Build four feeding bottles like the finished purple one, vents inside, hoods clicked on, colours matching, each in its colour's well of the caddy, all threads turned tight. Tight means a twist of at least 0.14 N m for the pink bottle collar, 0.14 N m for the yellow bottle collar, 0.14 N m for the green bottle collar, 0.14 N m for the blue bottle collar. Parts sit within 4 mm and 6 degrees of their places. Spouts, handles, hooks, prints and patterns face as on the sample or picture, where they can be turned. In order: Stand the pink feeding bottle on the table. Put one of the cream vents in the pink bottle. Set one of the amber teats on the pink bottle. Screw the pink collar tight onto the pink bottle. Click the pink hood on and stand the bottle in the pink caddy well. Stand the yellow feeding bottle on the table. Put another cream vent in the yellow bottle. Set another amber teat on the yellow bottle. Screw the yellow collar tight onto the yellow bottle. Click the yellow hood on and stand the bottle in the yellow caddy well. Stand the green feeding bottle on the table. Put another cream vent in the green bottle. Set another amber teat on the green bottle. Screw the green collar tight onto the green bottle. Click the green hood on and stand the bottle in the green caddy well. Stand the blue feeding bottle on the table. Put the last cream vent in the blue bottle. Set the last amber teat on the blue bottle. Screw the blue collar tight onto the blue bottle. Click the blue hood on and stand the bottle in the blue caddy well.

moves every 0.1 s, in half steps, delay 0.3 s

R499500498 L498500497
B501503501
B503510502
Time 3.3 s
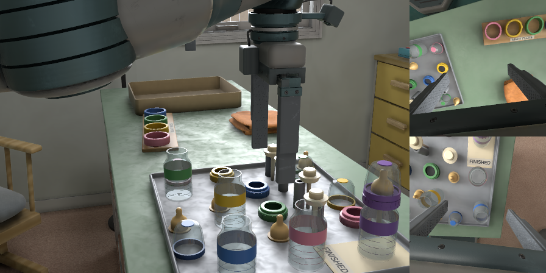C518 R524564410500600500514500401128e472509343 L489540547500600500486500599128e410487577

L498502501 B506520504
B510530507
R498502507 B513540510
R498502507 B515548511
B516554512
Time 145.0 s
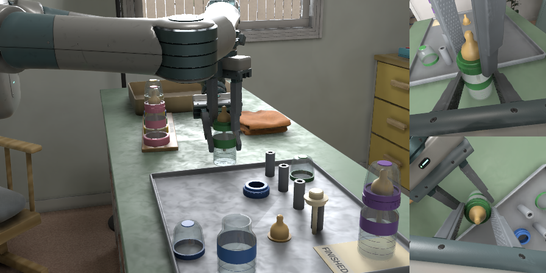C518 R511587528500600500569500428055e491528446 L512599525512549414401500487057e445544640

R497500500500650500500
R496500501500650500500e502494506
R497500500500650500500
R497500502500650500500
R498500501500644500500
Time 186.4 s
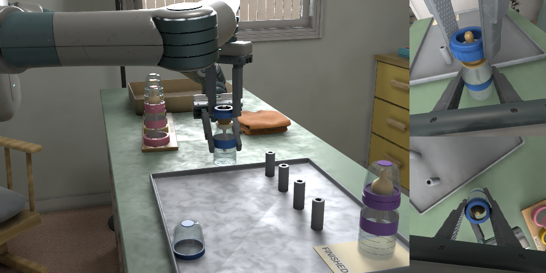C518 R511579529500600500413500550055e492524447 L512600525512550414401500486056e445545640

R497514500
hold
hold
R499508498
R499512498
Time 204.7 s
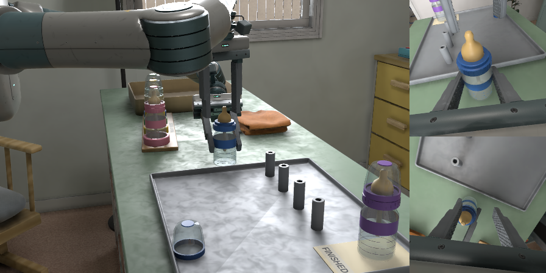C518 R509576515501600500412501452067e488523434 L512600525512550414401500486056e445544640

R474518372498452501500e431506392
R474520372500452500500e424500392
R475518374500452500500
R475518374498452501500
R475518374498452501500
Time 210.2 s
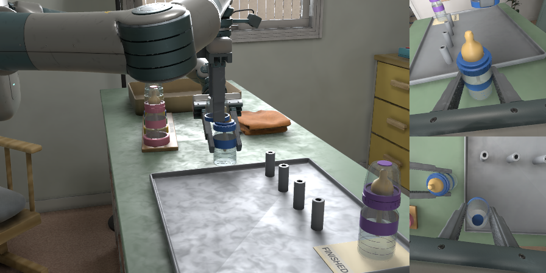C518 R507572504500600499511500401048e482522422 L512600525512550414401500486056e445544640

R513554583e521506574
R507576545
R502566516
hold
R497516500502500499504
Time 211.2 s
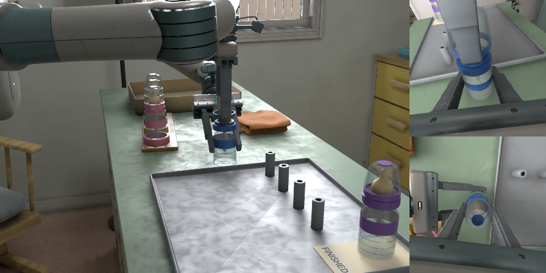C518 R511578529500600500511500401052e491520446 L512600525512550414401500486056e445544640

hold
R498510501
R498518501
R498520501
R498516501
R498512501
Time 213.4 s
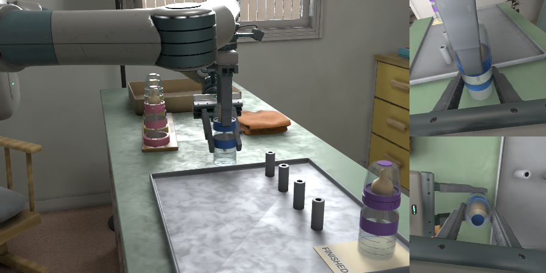C518 R511583529500600500511500401053e492523446 L512600525512550414401500486056e445544639

hold
R497496500
hold
R497498500500500500513
hold
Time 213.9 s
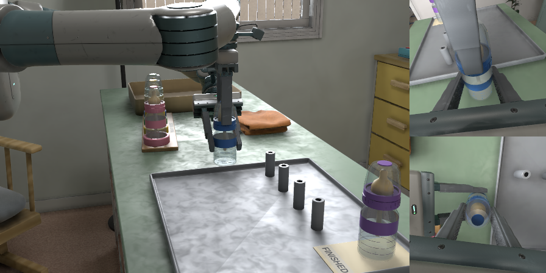C518 R511583529500600500511500401053e492523446 L512599525512550414401500486056e445544640

hold
hold
R498484501
R498452501
R499414496e498446504
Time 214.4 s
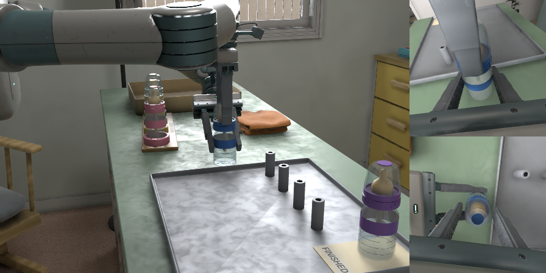C518 R511582529500600500511500401066e491523446 L512600525512550414401500486056e445544640

R501388484e494430495
R508392454
R517420417
R522456390 L498482504
R525484384 L497452510500498500500
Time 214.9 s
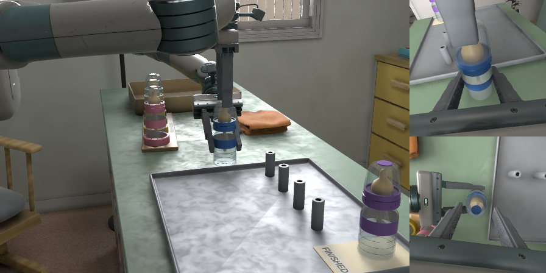C518 R511569528500600500511500401066e491517446 L512600525512550414401500486056e445544640

R520498407 L494428535500494500500
R511502444 L487426575500490500500
L479444611499490498500
L474466638499490498500
L472484646499490498500e418488597
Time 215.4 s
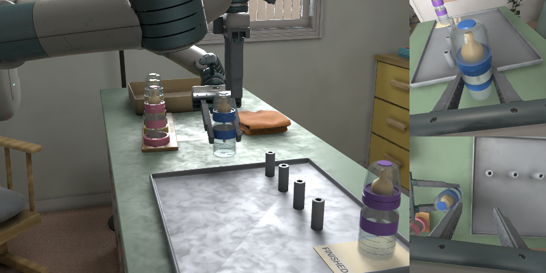C518 R516561508500600501511501401066e486513431 L511593527513550415401500484056e444540642

L472494646500488500500
L472498646498488501500
L471500647498488501500
L469500649500488500500
L469500649500488500500e408498567
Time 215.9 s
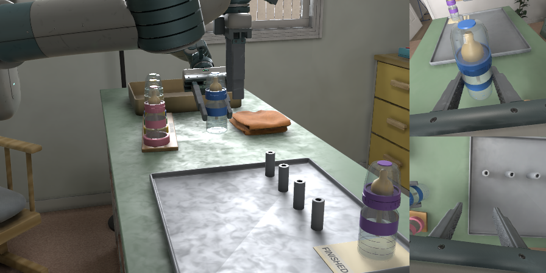C518 R516561507500600500511500401066e485513429 L507587554521550416403501476056e430535661

R497500500 L465500647500488500500e409492561
L456502644500488500500
L445502639500488500500
L437502635500488500500
L428500630501488502500
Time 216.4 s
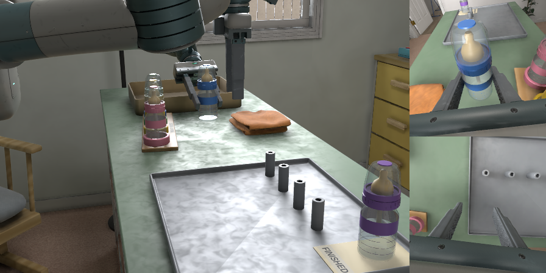C518 R516561507500600500511500401066e485513429 L502586584528549418405500468056e411535677

L420500626501488502500
L410502620500490500500e381484538
L404502615500490500500e374484532
L397504603500490500500
L386508588500488500500
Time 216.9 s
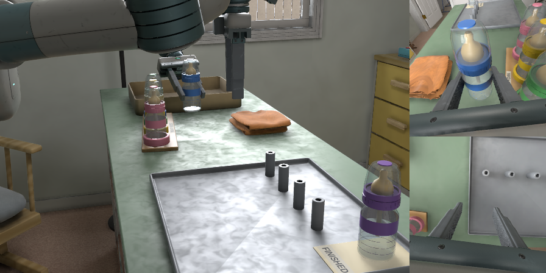C518 R516561507500600500511500401066e485513429 L488587611535550421408500460056e388535688

L385512560500488500500
L390516520500490500500
L415514494
L449510486
hold
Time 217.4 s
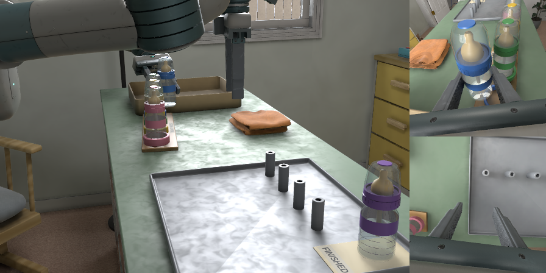C518 R516561507500600500511500401066e485513429 L467588629542550424412500452056e361533693

hold
hold
hold
hold
hold
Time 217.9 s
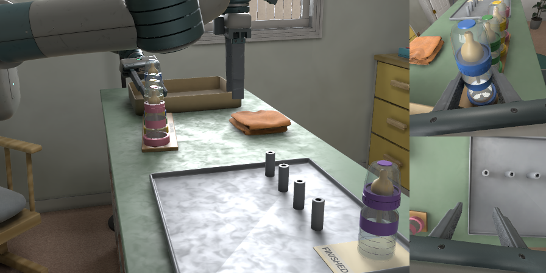C518 R516561507500600500511500401066e485513429 L459589628543550424413500451056e350532693

L499500496
R499502496
hold
hold
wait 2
L499510496
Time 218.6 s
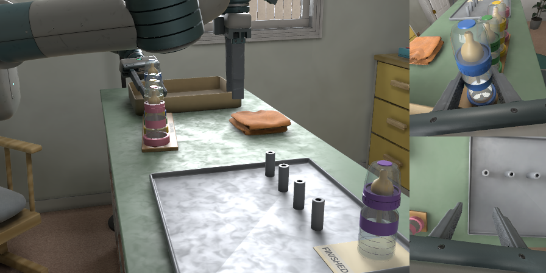C518 R516561507500600500511500401066e485513429 L459589628543550424413500451056e350532693

L499520496
L499532496
L499538496
L499536496
L499528498
L499520498
L499512498500500500520
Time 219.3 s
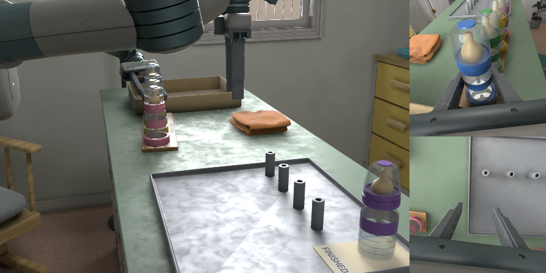C518 R516561506500600500511500401066e485513429 L459593627543550424413500451056e351533693

hold
hold
hold
L497500502
L486496518
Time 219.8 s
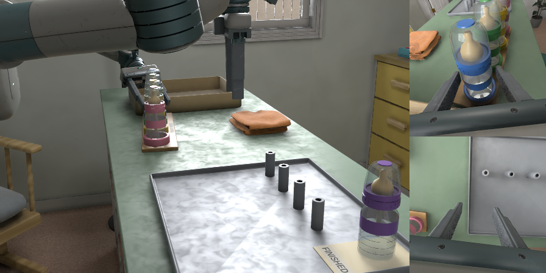C518 R516561506500600500511500401066e485513429 L459597627543550424413500451076e352534693

L475490539
L459480566
L450470583
L446456591
L448442587
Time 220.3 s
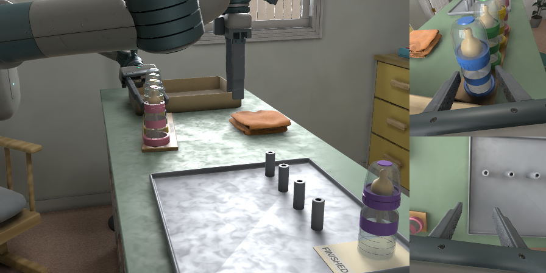C518 R516561506500600500511500401066e485513429 L457596631543550424413500451076e350534693

L457436573
L465440557
L478458534
hold
L495492504
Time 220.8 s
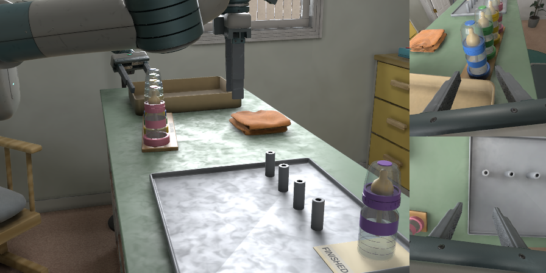C518 R516561507500600500511500401066e485513429 L447586648543550424413500451076e338529692

hold
hold
hold
hold
hold
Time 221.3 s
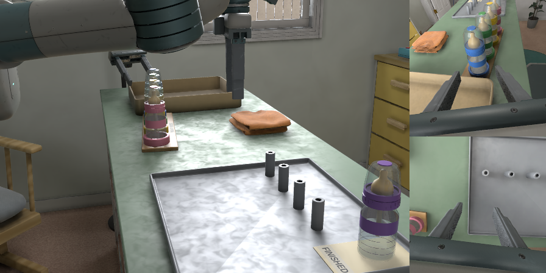C518 R516561507500600500511500401066e485513429 L446582651543550424413500451076e335528692

hold
hold
hold
hold
hold
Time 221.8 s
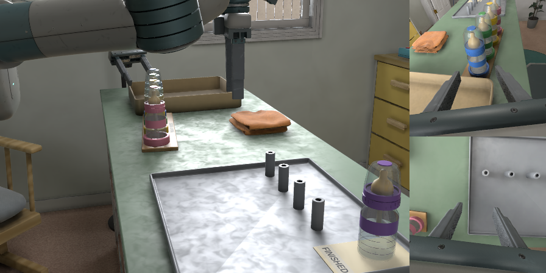C518 R516561507500600500511500401066e485513429 L446582651543550424413500451076e335528692

done
